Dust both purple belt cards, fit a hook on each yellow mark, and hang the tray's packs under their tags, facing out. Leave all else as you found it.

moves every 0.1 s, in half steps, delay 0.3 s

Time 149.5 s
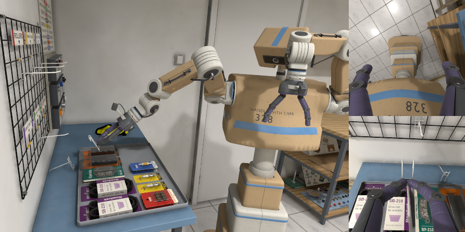C516 R436593454422556472466500594000t500493646i500509647e535518460 L607561453500600500400500510126t500575646i500426647e661492479

R466468409490500526500e502556480
R457472422493502523500e480548490
R447478437494502519500
R439484454495500512500
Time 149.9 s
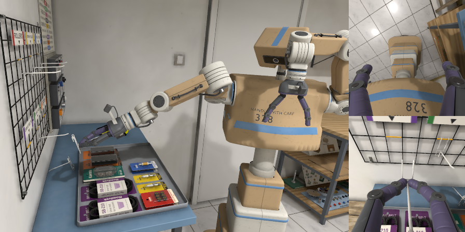C516 R429586432413539468465500594000t500493646i500509647e539529454 L607561453500600500400500510126t500575646i500426647e661492479

R437488468
R448490483
R461492492500500503500
R474494499
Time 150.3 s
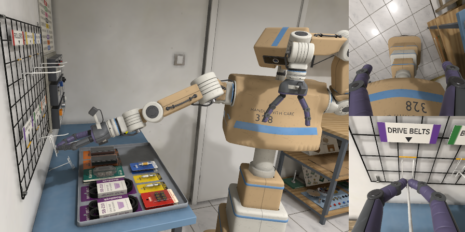C516 R417583420411531467466501594000t500493646i500509647e530537455 L606561453500600500400500510126t500575646i500426647e661492479

R487494502
hold
hold
hold
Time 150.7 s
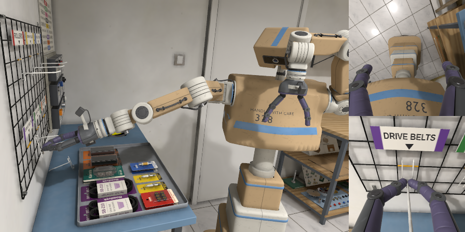C516 R410583418410530467466500594000t500493646i500509647e524540456 L607561453500600500400500510126t500575646i500426647e661492479

hold
hold
R503494503
hold
R504494504
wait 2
R497496500501502499500
